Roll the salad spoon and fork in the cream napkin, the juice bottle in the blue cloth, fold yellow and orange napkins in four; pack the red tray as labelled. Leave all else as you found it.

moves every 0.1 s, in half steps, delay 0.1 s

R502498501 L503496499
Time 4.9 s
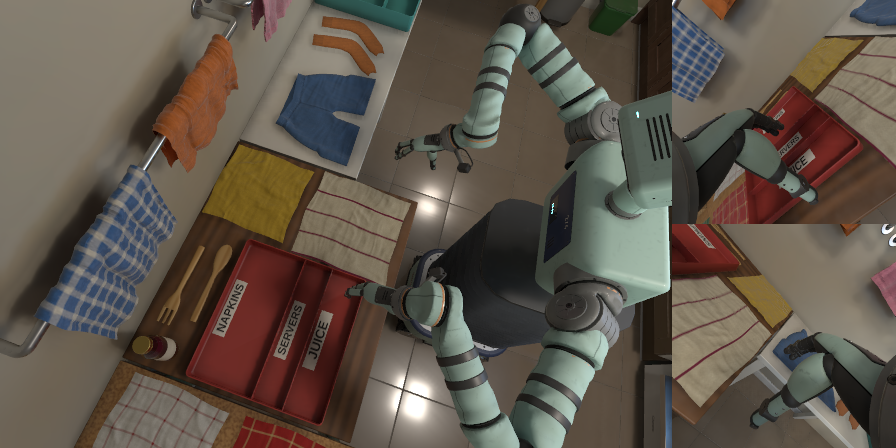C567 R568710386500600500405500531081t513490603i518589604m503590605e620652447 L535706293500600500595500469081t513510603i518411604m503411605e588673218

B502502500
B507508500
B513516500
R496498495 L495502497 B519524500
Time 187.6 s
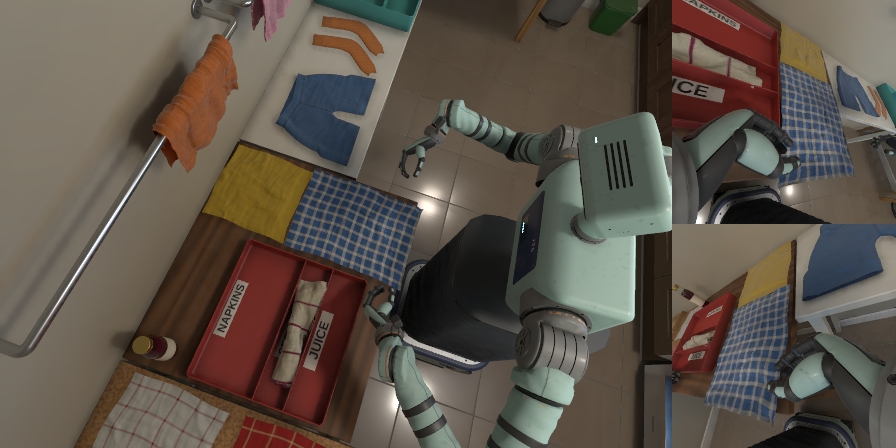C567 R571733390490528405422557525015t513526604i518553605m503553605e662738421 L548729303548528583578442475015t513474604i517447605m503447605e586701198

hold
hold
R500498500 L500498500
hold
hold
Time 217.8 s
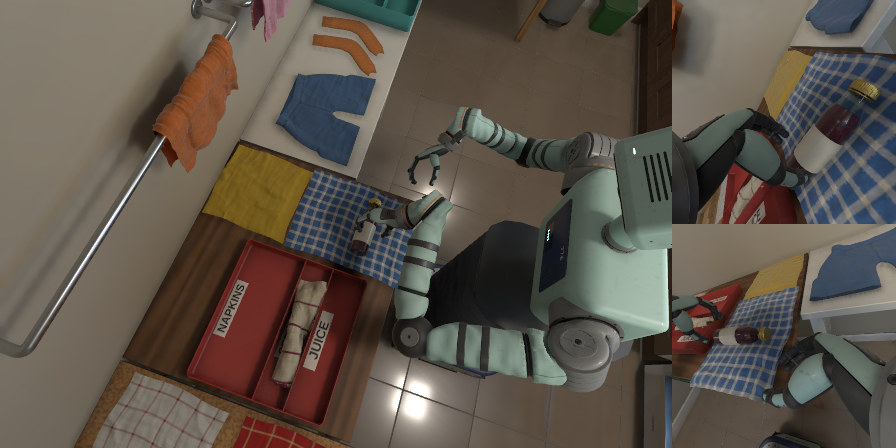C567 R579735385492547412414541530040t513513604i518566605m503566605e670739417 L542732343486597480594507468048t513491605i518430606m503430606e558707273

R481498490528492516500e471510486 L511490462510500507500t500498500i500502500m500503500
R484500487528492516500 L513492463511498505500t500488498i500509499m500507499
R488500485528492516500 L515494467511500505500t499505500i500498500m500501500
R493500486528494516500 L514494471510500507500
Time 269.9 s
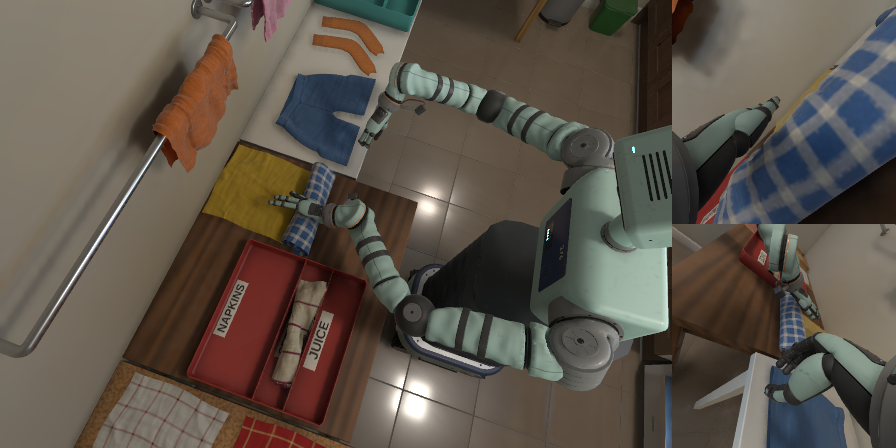C567 R542730414500600500428500431025t513520604i518558605m503558605e627707433 L490747361458590510588543478025t546413563i522380582m503371585e559704283

L523456498497504486500
L523458498497506486500e488476492
L523460498495506485500e489474495
L526460498495504485500e492478497
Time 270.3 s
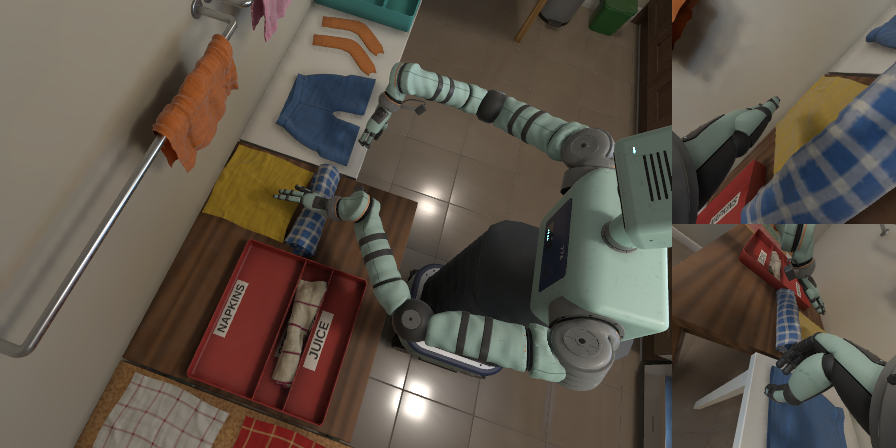C567 R542730414500600500428499431025t513520604i518558605m503558605e627707433 L495738361468594509590533473025t546413563i522380582m503371585e557700280

L524462497496504488500
L517476497
L507490497499500497500
hold
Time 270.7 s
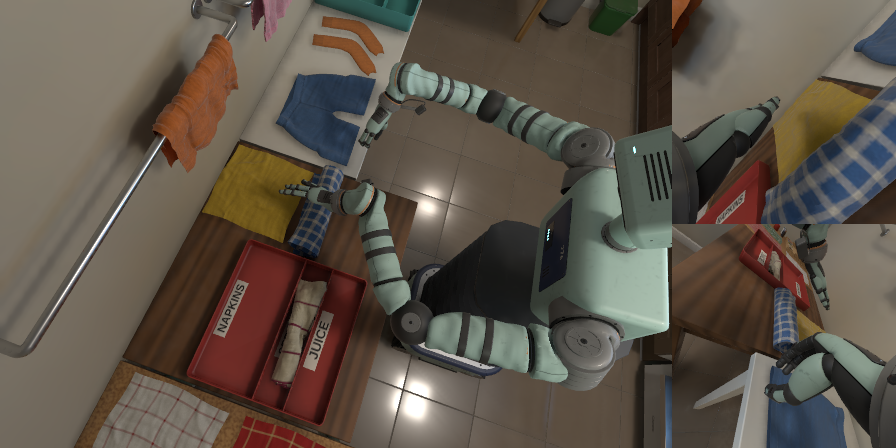C567 R542730414500600500428499431025t513520604i518558605m503558605e627707433 L500732361476597507592525470025t546413563i522380582m503371585e555696279

hold
Lt501500500
Lt509506503i499504504m500502502
Lt519527517i498513513m500511510
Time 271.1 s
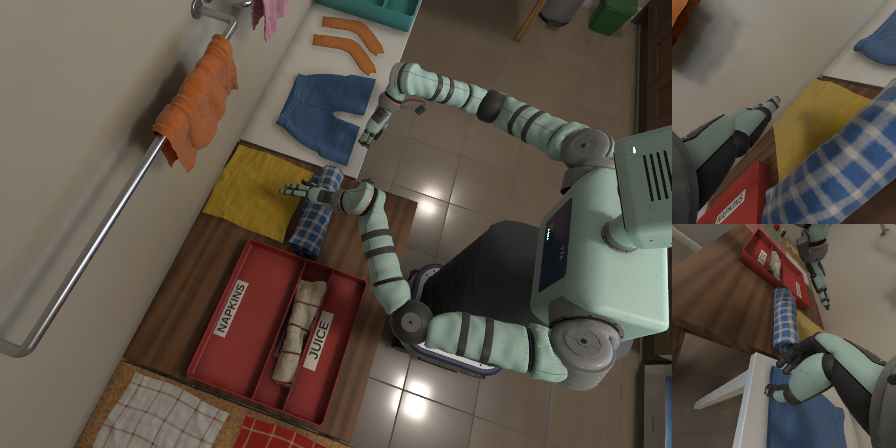C567 R542730414500600500428499431025t513520604i518558605m503558605e627707433 L500732361477597507592524470025t547413563i522380582m503371585e555696279

Lt512553532i496524519m500521516
Lt484573538i496525517m500532516
Lt452576527i497519511m500530511
Lt457552512i499511505
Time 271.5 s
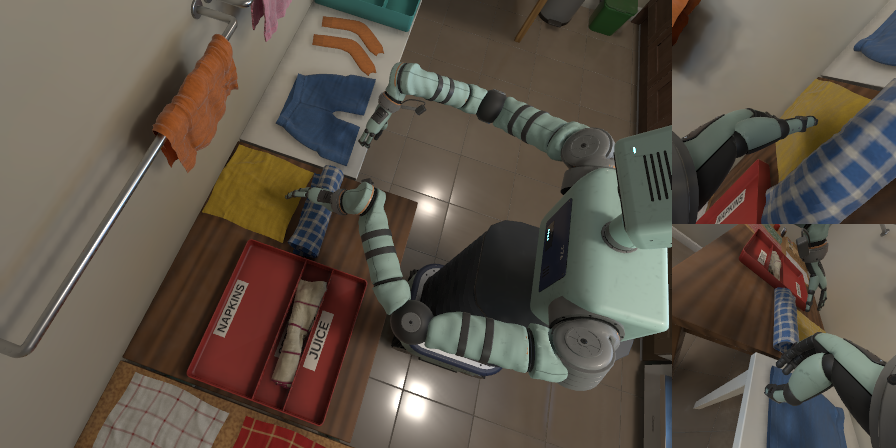C567 R542730414500600500428500431025t513520604i518558605m503558605e627707433 L500732361477597507592524470057t555470599i518404601m503397603e555696279

Lt468529500
hold
L505498496t493505498
L513500494502500504500
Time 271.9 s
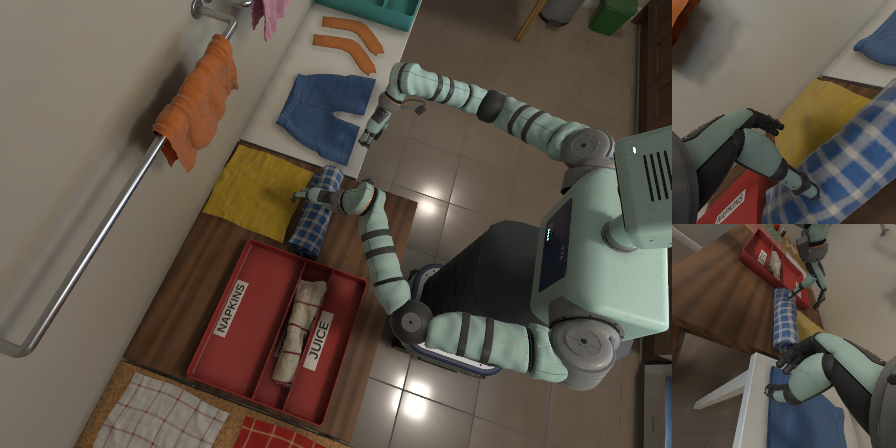C567 R542730414500600500428500431025t513520604i518558605m503558605e627707433 L500732361477597507592524470081t515509604i518411604m503410605e555696279

L523502494503500507500
L522506493503500507500
L514512493501500506500
L509516494501500503500
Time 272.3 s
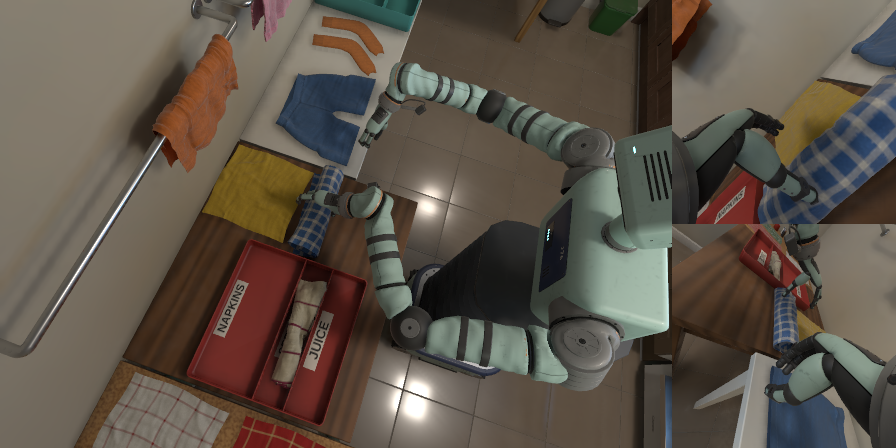C567 R542730414500600500428499431025t513520604i518558605m503558605e627707433 L504733360473596509591529471081t513511603i518411604m503410605e555699276

L507520497502500501500
L504522498
L502522497501500503500
L502522497
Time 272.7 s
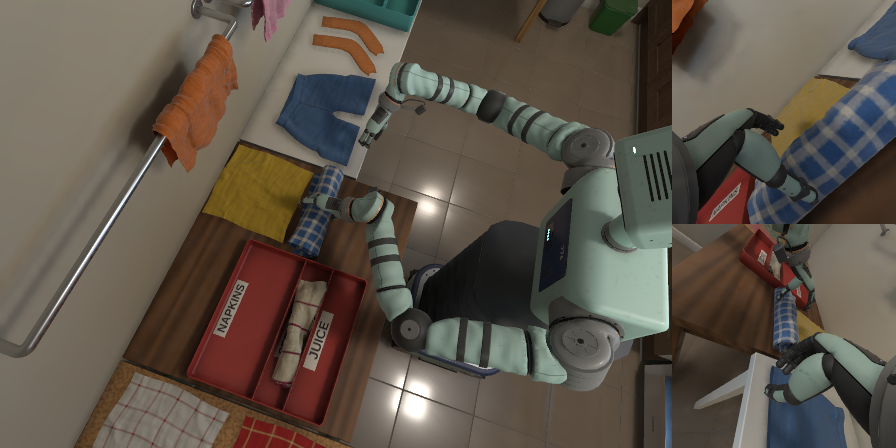C567 R542730414500600500428500431025t513520604i518558605m503558605e627707433 L504739360471595509591530471081t513511603i518411604m503410605e556702275

L501520498
L501520498
L501520498
L501520498e501502506
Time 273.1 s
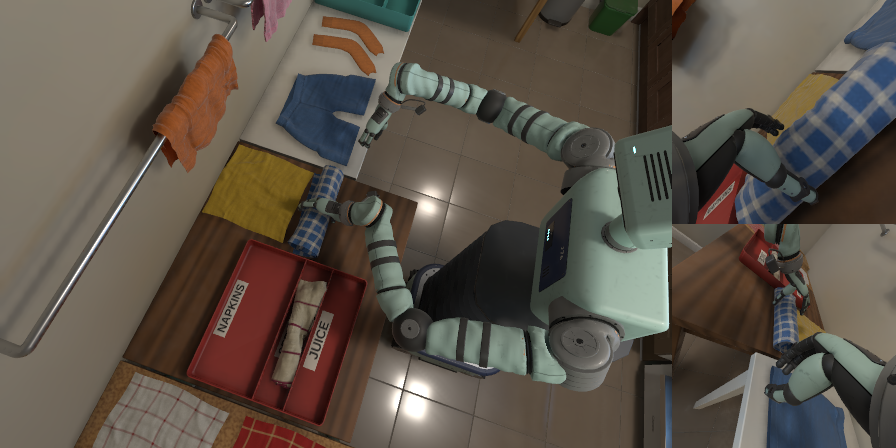C567 R542730414500600500428500431025t513520604i518558605m503558605e627707433 L504743360471595509590531471081t513511603i518411604m503410605e558704276

L501518498
L502510497
hold
hold
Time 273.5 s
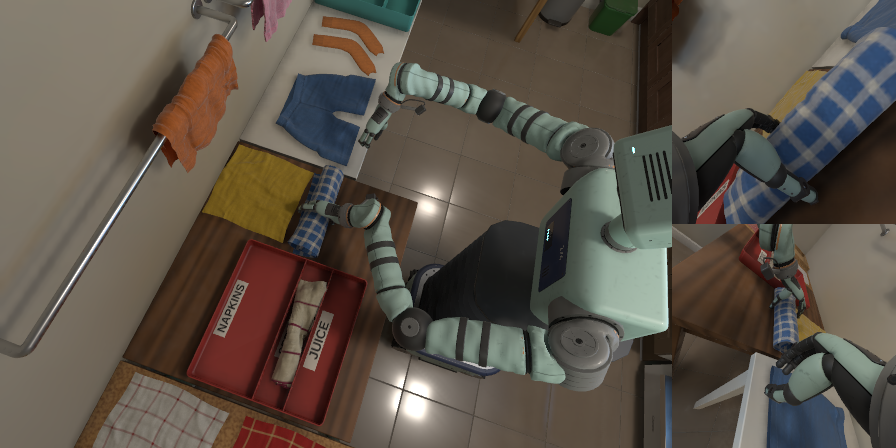C567 R542730414500600500428500431025t513520604i518558605m503558605e627707433 L504748360471595509590531471081t513511603i518411604m503410605e558705276

hold
L501496498
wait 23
Lt500493502i500505501m500502500
Lt500489502i500509501m500505500
L499496497
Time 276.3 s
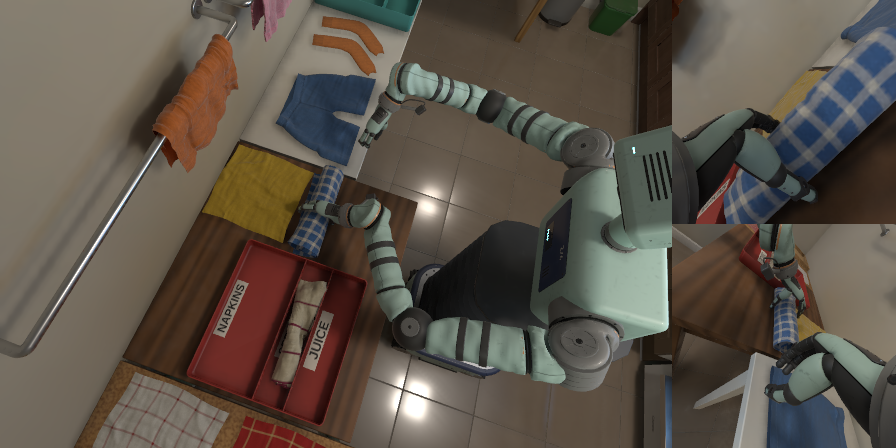C567 R542730414500600500428500431025t513520604i518558605m503558605e627707433 L504748360471595509590531471081t513508604i518414605m503411605e558705276

Li500506500m500505500
Lt500496500i500505500m500505500
Lt500497500i500506500m500505500
Lt500497500i500506500m500505500
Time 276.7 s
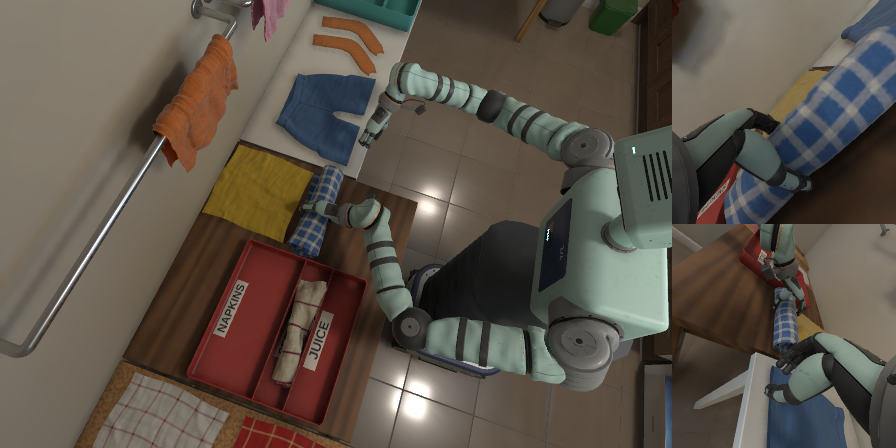C567 R542730414500600500428500431025t513520604i518558605m503558605e627707433 L504748360471595509590531471066t513499605i518423605m503418605e558705276

Lt500497500i500506500m500505500
Lt500497500i500506500m500505500
Lt500497500i500506500m500505500
Lt500497500i500505500m500505500
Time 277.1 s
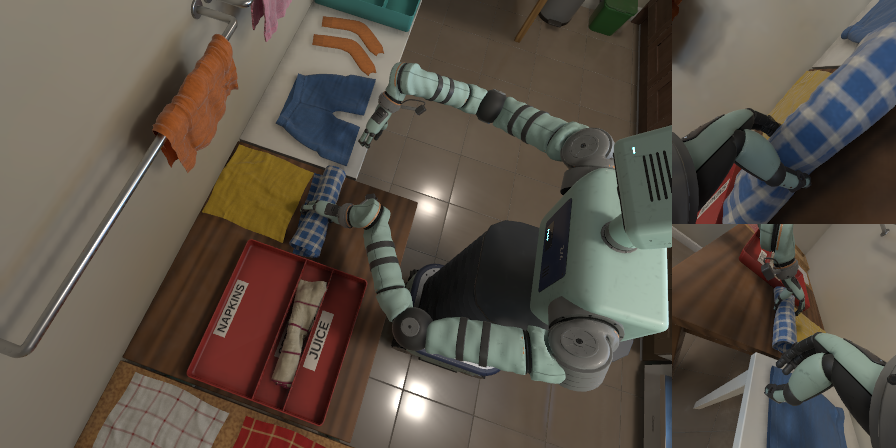C567 R542730414500600500428500431025t513520604i518558605m503558605e627707433 L504748360471595509590531471057t513496605i518429605m503424605e558705276

Lt500497500i500505500m500505500
Li500505500m500505500
Lt500496500m500505500
Li500505500m500505500
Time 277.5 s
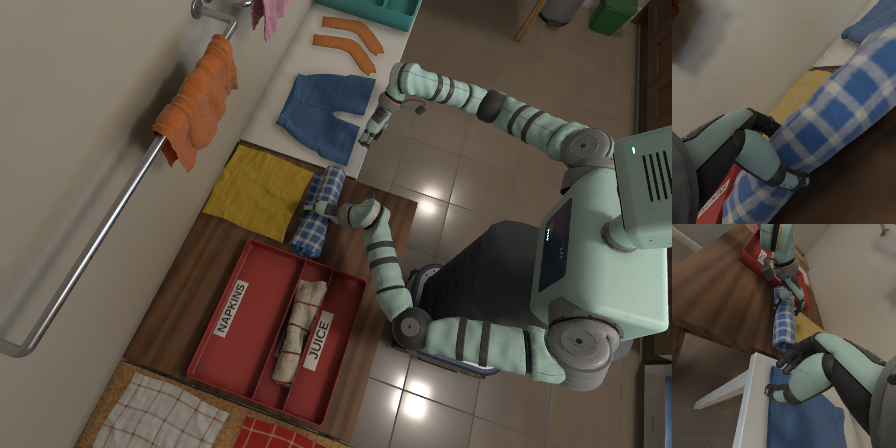C567 R542730414500600500428500431025t513520604i518558605m503558605e627707433 L504748360471595509590531471052t513495605i518432605m503430605e558705276

Li500501500m500505500
Lt500501500m500505500
Lm500505500
Lm500506500
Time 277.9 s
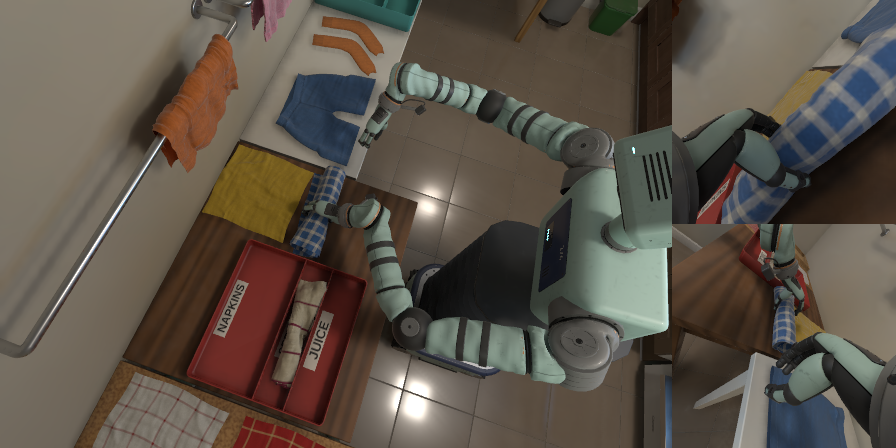C567 R542730414500600500428500431025t513520604i518558605m503558605e627707433 L504748360470595509590531471052t513496605i518432605m503432606e558705276

Lm500506500
Lt499500500m500506499
Lm500507499
Lt500499500m500507499
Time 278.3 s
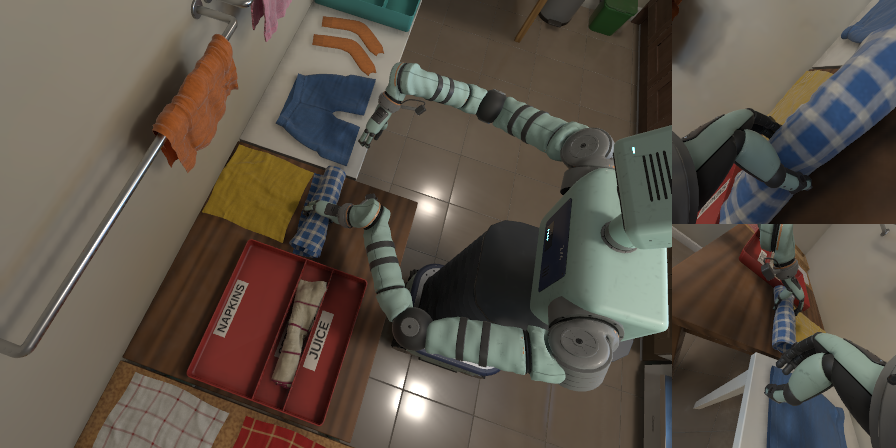C567 R542730414500600500428500431025t513520604i518558605m503558605e627707433 L504748360471595509590531471053t513499604i518433605m503436606e558705276

Lt500499500
Lt500493501i500504500m500503499
Lt501476499i499514498m500508497
Lt502461495i499522495m501512496
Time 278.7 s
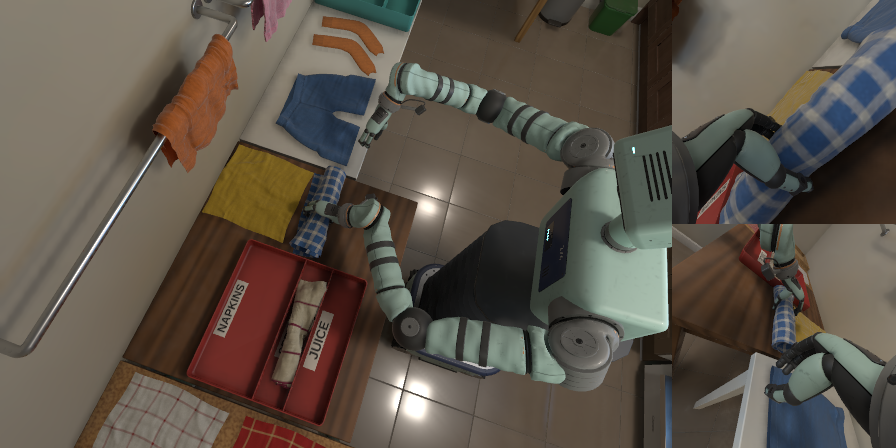C567 R542730414500600500428500431025t513520604i518558605m503558605e627707433 L504748360471595509590531471052t513500604i518435605m503437606e558705276

Lt502457491i499523493m501516494
L501496498t502457491i500523493
Lm500516495
Lt502458490
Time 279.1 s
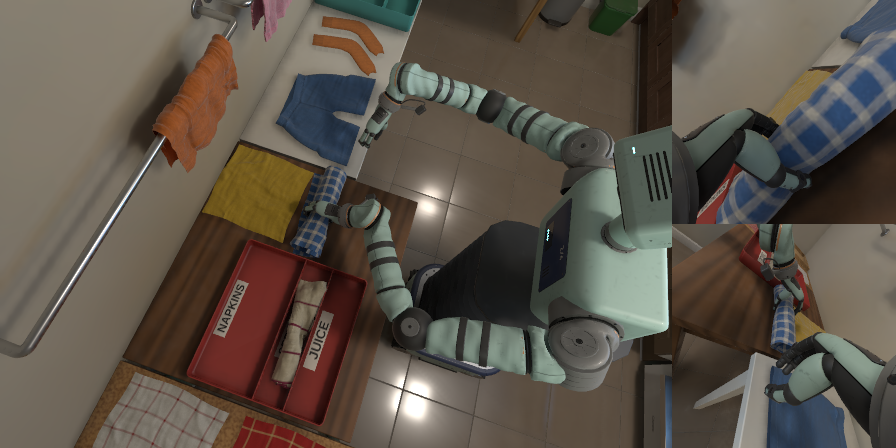C567 R542730414500600500428500431025t513520604i518558605m503558605e627707433 L504748360471595509590531471047t514497605i518437605m504438605e558705276

L499494497i499524493
Li499524492m500517494
L501494498t503457489i499525492m500518494
hold
L501494498
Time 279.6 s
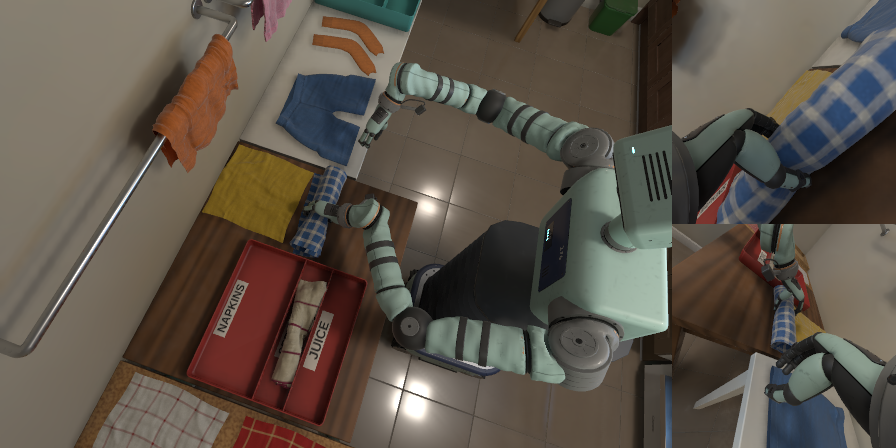C567 R542730414500600500428500431025t513520604i518558605m503558605e627707433 L504748360471595509590531471047t514496604i518437605m504437606e558705277

Li499526492
L501496498m500519494
hold
L501494498
L499496497t502456489i499526491
L499496497
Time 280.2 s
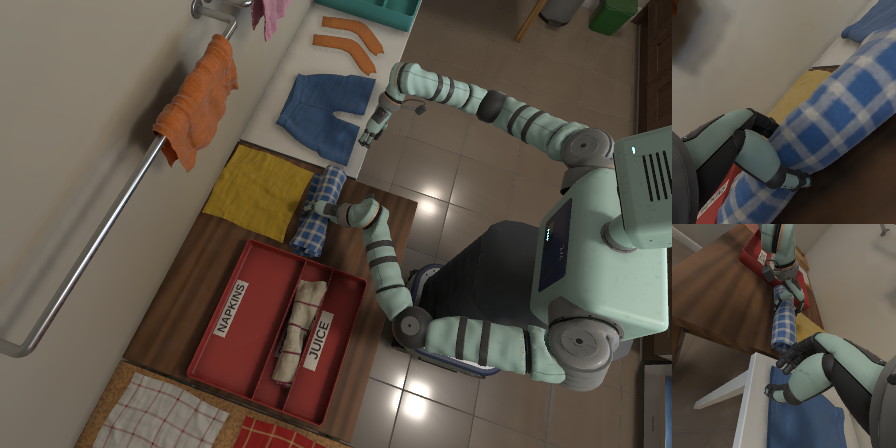C567 R542730414500600500428500431025t513520604i518558605m503558605e627707433 L503748360471595509590531471047t514497604i518437605m503438606e558705277

hold
hold
L501496498
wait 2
L501482498
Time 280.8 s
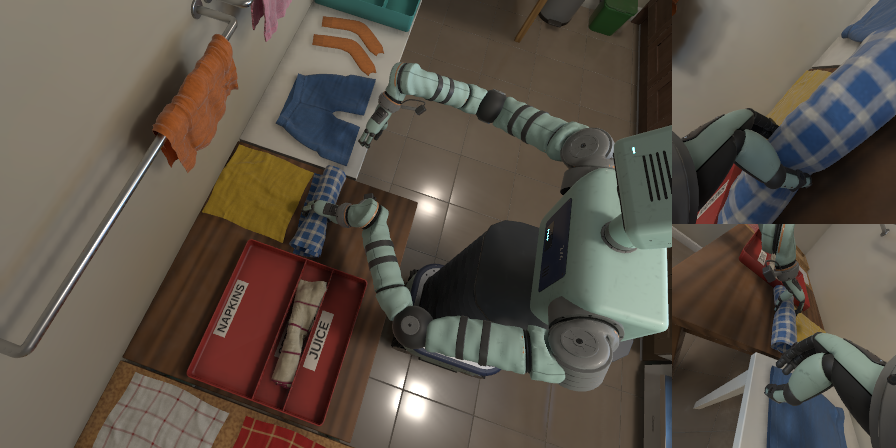C567 R542730414500600500428500431025t513520604i518558605m503558605e627707433 L503748360471595509590531471047t514497604i516437605m502438606e558705277

L501468498
L502462497
L505460496501500498500
L506460494501500496500
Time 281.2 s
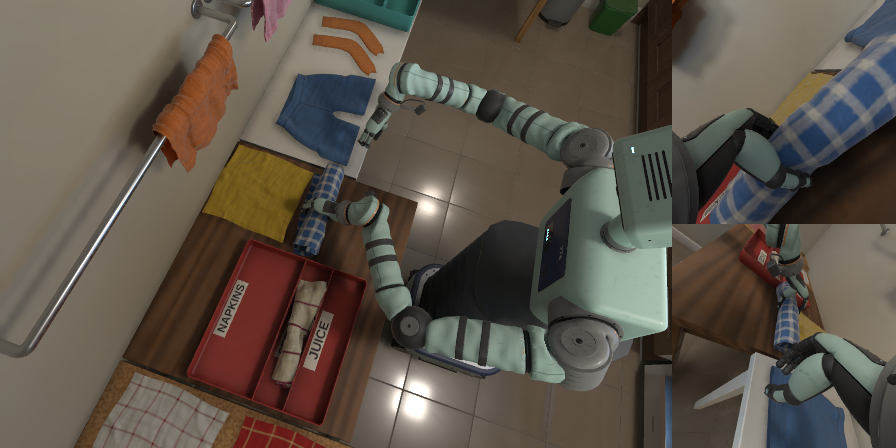C567 R542730414500600500428500431025t513520604i518558605m503558605e627707433 L503744360471595509591531471047t514497604i516437605m502438606e557704277

L504462493499500494500
L506464492497500493500
L507464490497500493500e492478497
L506464487497500493500e492478494
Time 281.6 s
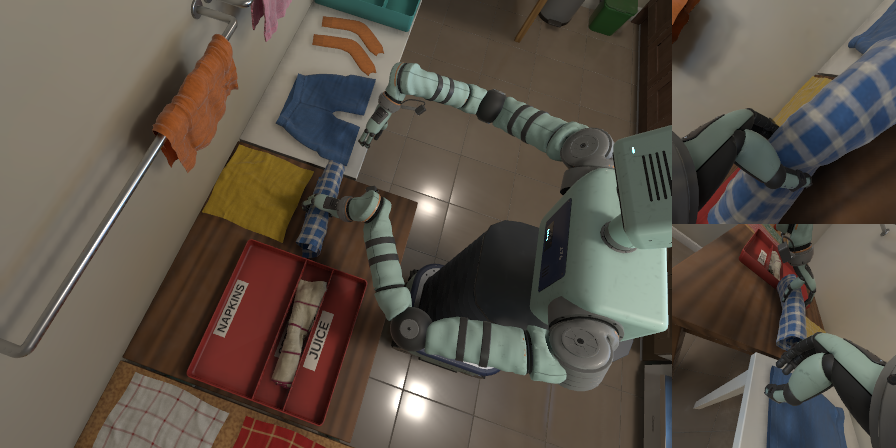C567 R542730414500600500428500431025t513520604i518558605m503558605e627707433 L504737360474596508592527470047t514497604i516437605m502438606e556701276

L507466486497500493500e493482496
L507468486499500494500
L507470486500500493500
L507472483498500492500
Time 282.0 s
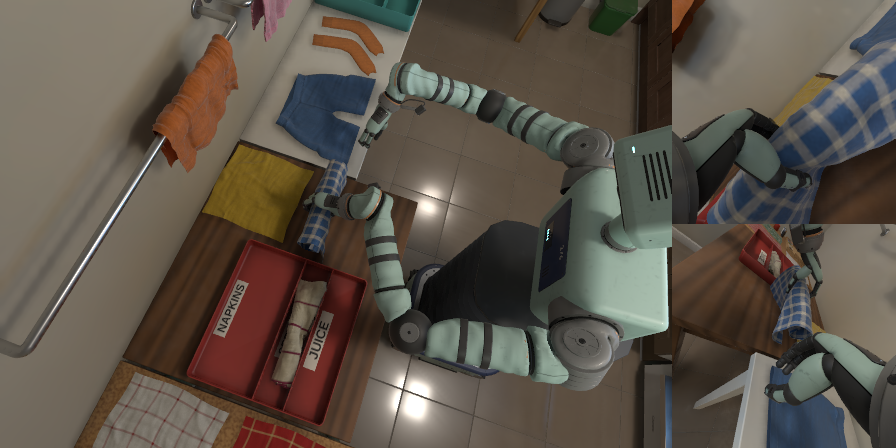C567 R542730414500600500428500431025t513520604i518558605m503558605e627707433 L505731357479597507593522470047t514497604i516437605m502438606e554697274

L507474478496500492500
L509476475498500492500
L510478473498500492500
L510478471498500492500
